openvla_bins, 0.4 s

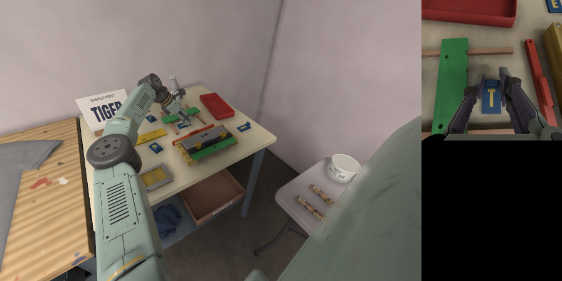R -114 -109 855, 49 43 76, 51 57 -65, 27. Camera 517, 0 -75 -66

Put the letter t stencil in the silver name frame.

128 127 127 128 128 128 1
